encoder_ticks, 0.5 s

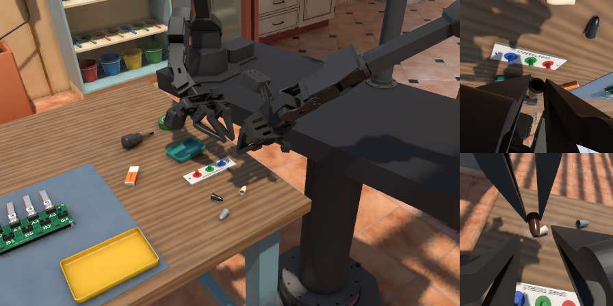R joints 38 22 111 88 36 38, 385 -62 100, 9 82 -56, 93 12 34, 28. L joints 53 28 93 28 20 -59, 383 -18 89, 26 -61 -75, 96 9 25, 13. Camera 898 479 575, -57 -59 -57, -70 71 -4
2482,2298,3306,3054,2461,2486,28,2654,2371,3101,2362,2281,1376,13

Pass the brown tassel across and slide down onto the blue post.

2509,2338,3276,3085,2439,2471,28,2654,2371,3101,2362,2280,1376,3
